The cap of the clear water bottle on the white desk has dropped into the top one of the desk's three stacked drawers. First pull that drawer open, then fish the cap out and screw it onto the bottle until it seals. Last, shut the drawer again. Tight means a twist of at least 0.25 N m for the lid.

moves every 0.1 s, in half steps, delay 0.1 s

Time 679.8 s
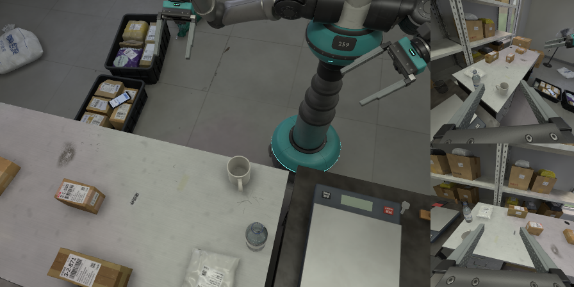C562 R452658404481543412402495518080e482692483 L565655365413543475466484592080e650686364

hold
R500504500 L500504500
R500516500e500516500 L500516500e500516500
R500532500e498532500 L500530500e500530498
R500544500e500544500 L500544500e500542500
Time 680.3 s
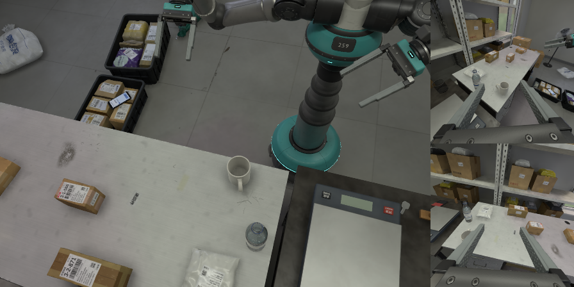C562 R452662404481543412402495519080e483696483 L565659365413543475466484592080e650690365

R500550500e504548500 L500552500e502550504
R500552500e506550501 L500552500e503552506
R500544500e502544500 L500544500e502544502
R500538500e498538500 L500538500e500538498
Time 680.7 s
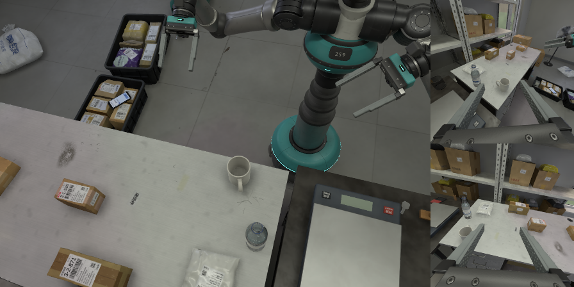C562 R452673404481543412402495519080e483706483 L565670365413543475466484592080e651701365

R500540500e500540500 L500540500e500540500
R500538500e500538500 L500538500e500538500
R500538500e500538500 L500536500e500538500
R500536500e498536500 L500536500e500536498
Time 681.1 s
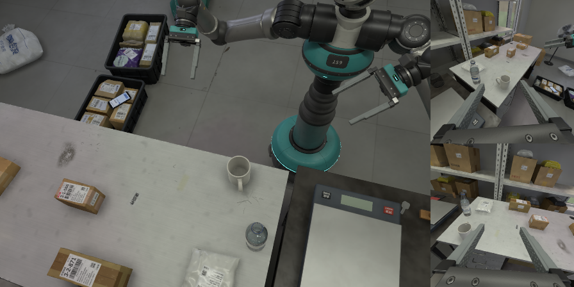C562 R452681404481543412402495519080e483713483 L565678365413543475466484592080e651707365

R500530500e494532499 L500530500e495532494
R500516500e494518499 L500518500e495518492
hold
hold
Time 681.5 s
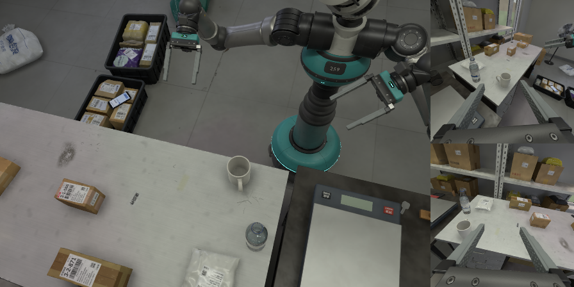C562 R452686404481543412402495518080e482719483 L565683365413543475466484592080e650714364

hold
hold
R500504500500500502460
R506520495503494506460
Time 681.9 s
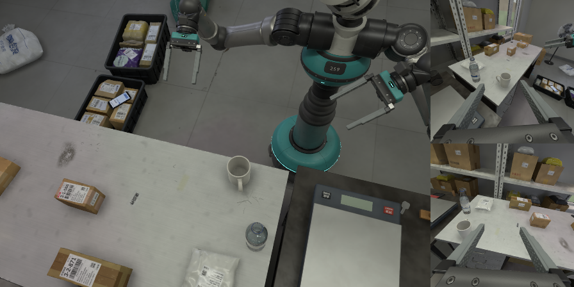C562 R452686404481543412402495519080e483719483 L565683365413543475466484592080e650714364

R513538493505488512460
R521560488506482520460
R529578485508478527468
R533590483511474531500
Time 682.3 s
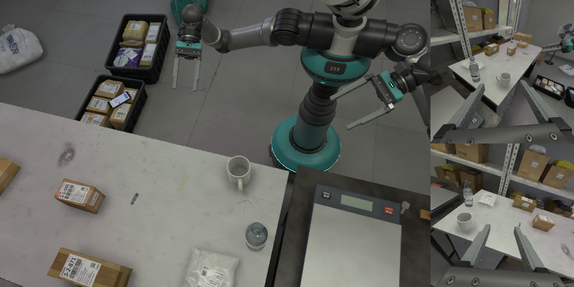C562 R456696402485545412402483508049e486724484 L565683365413543475466484592080e650714364

R534596481511472533500
R534598481511472533500
R535596483511470533500
R533596483511470533500
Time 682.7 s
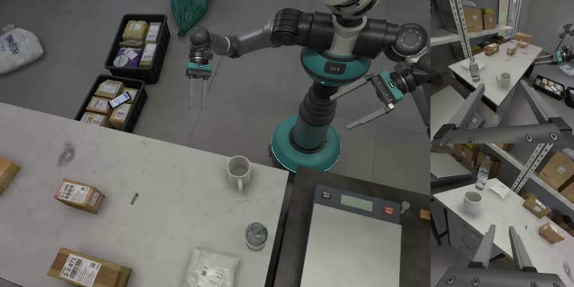C562 R464720397492550414412456483030e499737487 L565683365413543475466484592080e650714364

R532598481511472533500
R532598481511472535500
R533596483511472535500
R533596483511472533500
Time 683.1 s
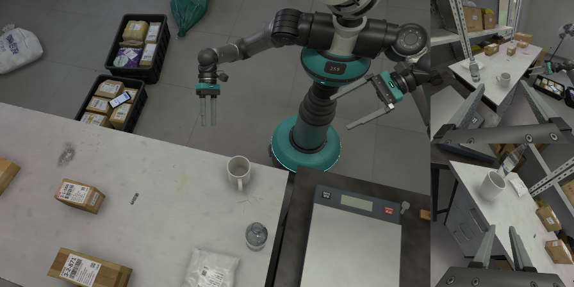C562 R471741393496556417432438461030e508742490 L565683365413543475466484592080e650714364

R532598481513472533500
R530598479513472533500
R528594477511472533500
R526588478511474531500
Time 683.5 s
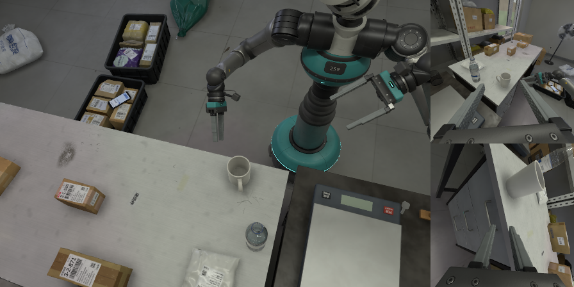C562 R478763388499563422459428443030e512744491 L565683365413543475466484592080e650714364

R522576478508478527500
R515554483506484520500
R509534489505488512500
R505516493503494506500
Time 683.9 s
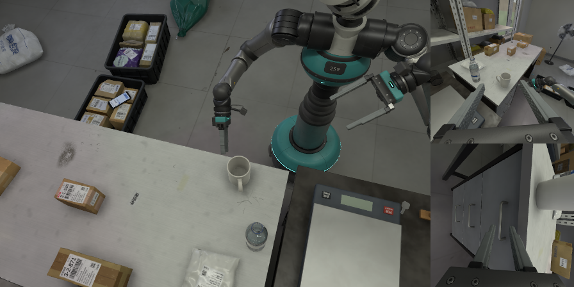C562 R481775384499566425478427436030e513745489 L565683365413543475466484592080e650714364

R502506498
R500502500
hold
hold
R500502498500500500493
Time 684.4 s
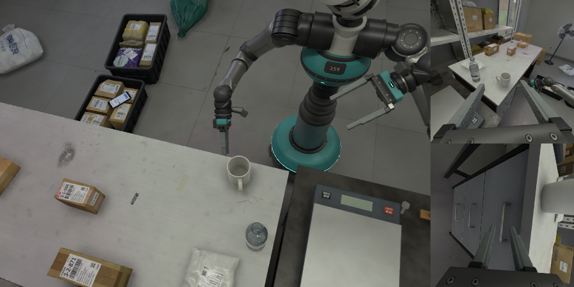C562 R482777384499567425480427435030e512745489 L565683365413543475466484592080e650714365

R497514486
R494526472
R495536462
R494540458
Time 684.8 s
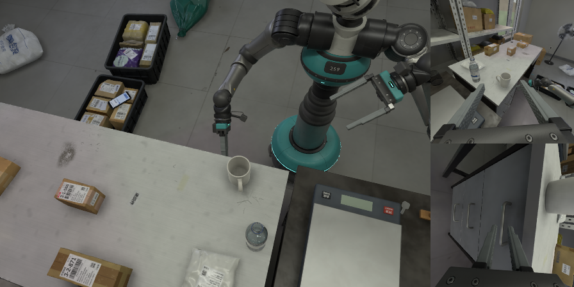C562 R481782378499567425480427435023e511747484 L565683365413543475466484592080e650714365

R497534464
R500524474500500500477
R501512488
R500504496
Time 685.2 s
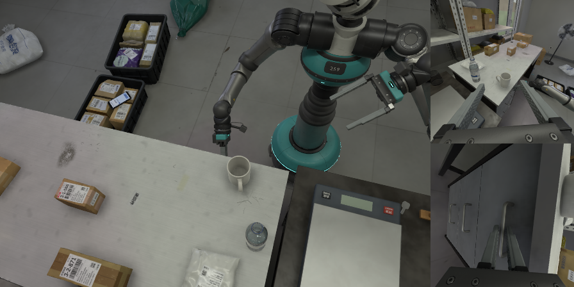C562 R480787372499566425480427435011e511749478 L565683365413543475466484592080e650714365

hold
R500502502
R506502518
R511502537
R520502564
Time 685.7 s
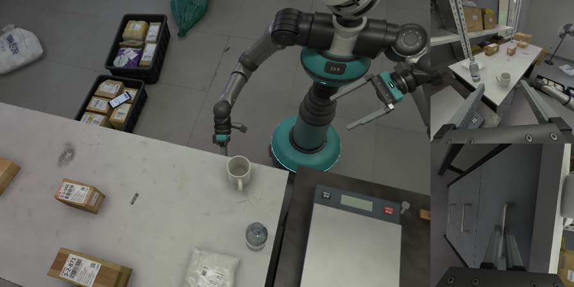C562 R480787373499566425480426435010e511749479 L565683365413543475466483592080e650714365

R525502580
R526502588
R528502590
R528502590
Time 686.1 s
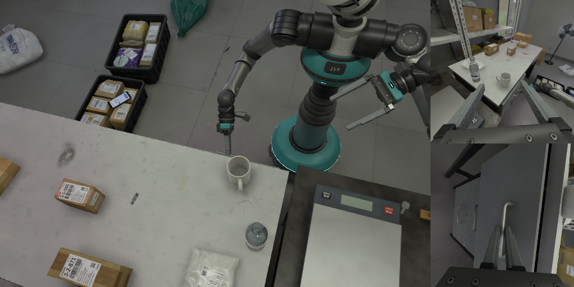C562 R485787387498566425480426436010e517745493 L565683365413543475466483592080e650714365

R528502590
R528502590
R528502590
R528502590
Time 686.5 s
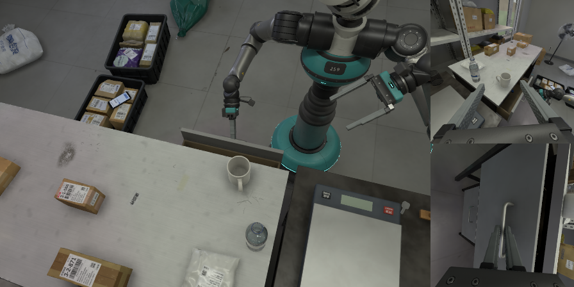C562 R491787405498566425481426436010e525735508 L565683365413543475466483592080e650714365

R528500590
R528500590
R526500588
R526500584
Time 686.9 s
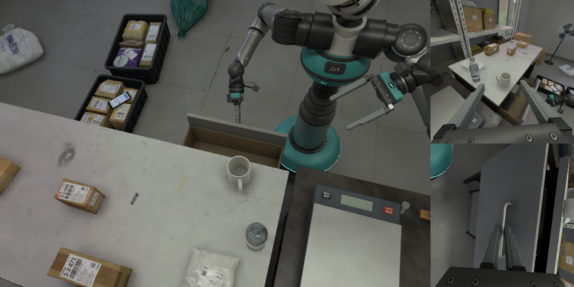C562 R497787425498566425481426435010e537720521 L565683365413543475466483592080e650714365

R523500578
R518500563
R512500545
R506500526
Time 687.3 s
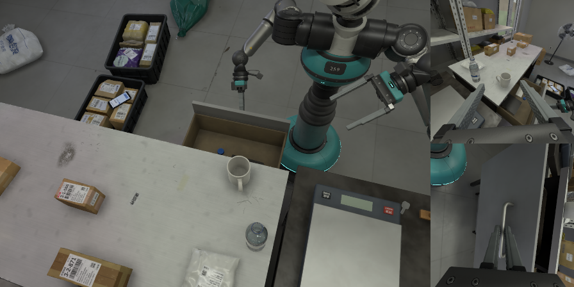C562 R501787438499566425481426435010e551720520 L565683365413543475466484592080e650714365

hold
hold
R500500504500502500514e515512491 L493508491498498500500
R500498504e519516486 L484518479
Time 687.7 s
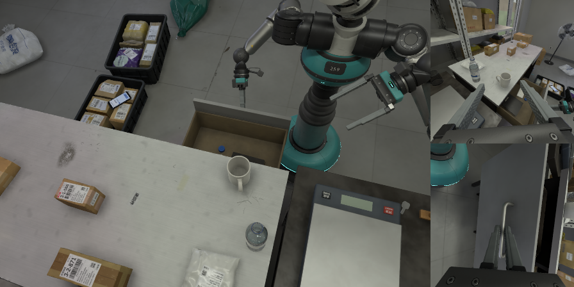C562 R502787441499566425480426435010e554720520 L565683365413543475466484592080e650714365

R499488514e521508490 L477528470498496500500
R496472522502502498524e526500494 L473534464496494500500
R490456527507514489500e526496494 L468538459496492500500
R478444524514528479500e520500494 L464542453496492500500
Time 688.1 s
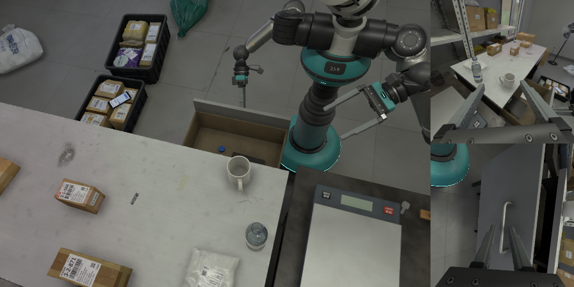C562 R501784443498567426479427435033e559722518 L560689359414542472463485592080e648719366

R469440511518536472500e501516490 L461546451496492500500
R463442495519540470500e476538484 L461548449494492501500
R458450480521544470500e450558474 L461548449494492499500
R457460466522544472500e422572463 L461548449496492498500
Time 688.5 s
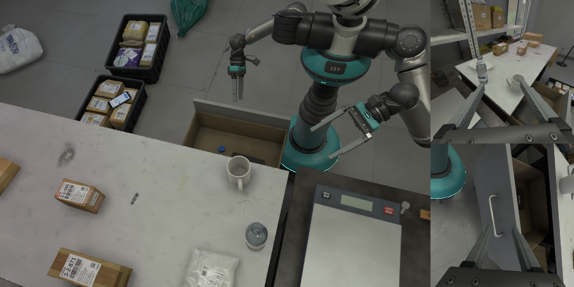C562 R494770446494578437446445437044e556729514 L551700347416541465457489590080e644727370

R456470458522546472500e400566459 L461546449496492500500
R460478453522546474500e381542467 L461548449494492501500
R465492449522546476500e375516473 L461548449494492501500
R471506446522546478500e380508465 L461548451494492501500
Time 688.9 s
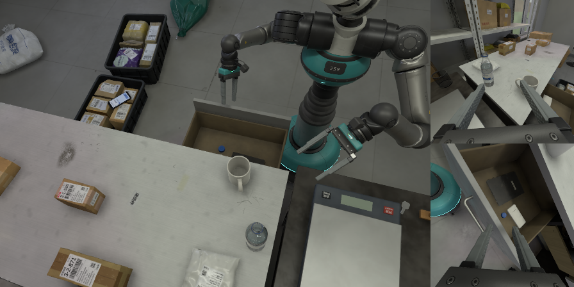C562 R485764436492588454418467453044e531739506 L542710336418540459452492587080e638732372

R475522448522546480500e388496464 L461546451496492500500
R479536450523546484500e394482465 L461546449496492500500
R484550451523546486500e406482456 L461546449494492501500
R486558453523544486500e415484445 L461546451494492501500
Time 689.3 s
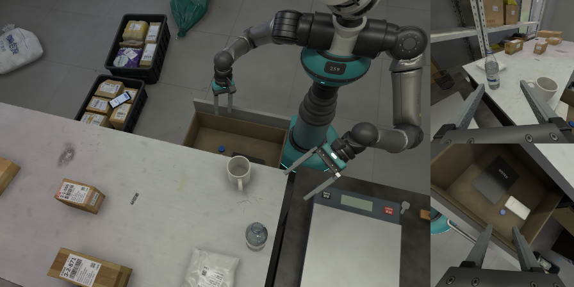C562 R480769426492595470404484476044e513737500 L534719326420538453448494585080e633735374

R486562457523544486500e424486439 L461546451496492500500
R488566459523544486500e432484432 L461546451496492500500
R490574461521542488500e453500428 L466542453494494501500
R491578467519536490500e482520429 L468538459494494501500
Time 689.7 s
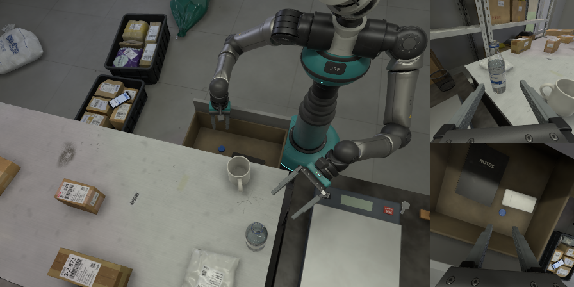C562 R477782416496599490400496508044e495734486 L525730315423537448443497582080e625736375

R496580480511520493500 L475530466496494500500
R501576492 L480522474498496500500
R504558500 L486516481498496500500
R502536500498500500500 L491512487
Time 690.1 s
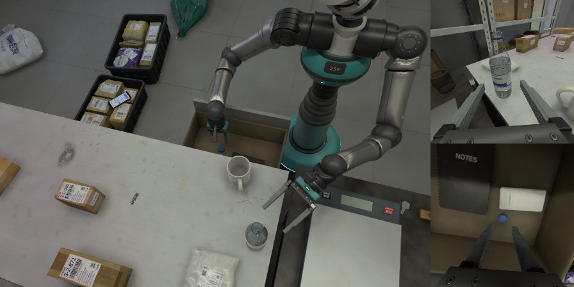C562 R476801411500600501403500524044e494739475 L519737307425535443440500580080e617736375

R500518500 L495508492
R500508500
L500502498
hold
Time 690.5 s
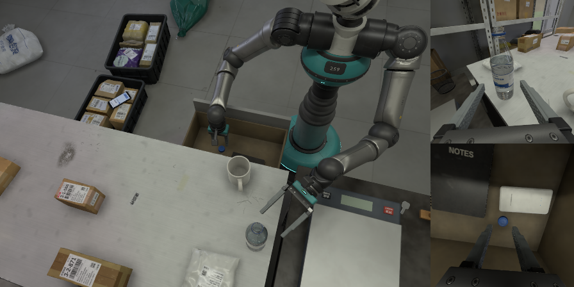C562 R476805411500600500403500524044e495739475 L518738305426534443439500579080e617736375

L500500500
hold
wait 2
R500512500 L487500493
R498526500 L472502482
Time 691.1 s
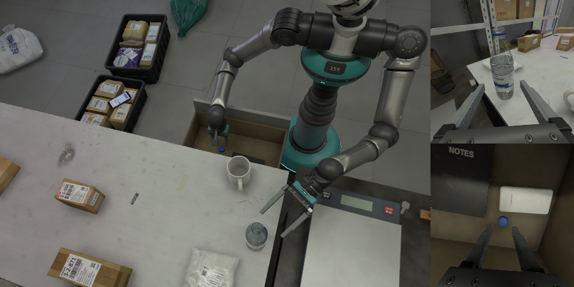C562 R476805411500600500403500524044e495739476 L518739305426534443439500579080e616736375

R498534500 L459502474
R498536500 L455502466
R498538500 L453500466
R498536500 L457502468
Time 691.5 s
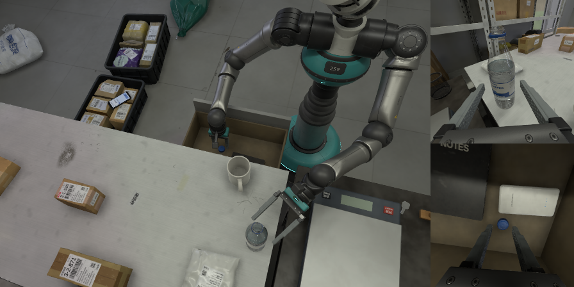C562 R475813411500600500403500524044e497742474 L509739299426534443439500579080e605728372

R500530500 L468502475
R500522500e512512495 L480502482
R500512500 L491500491
R500504500
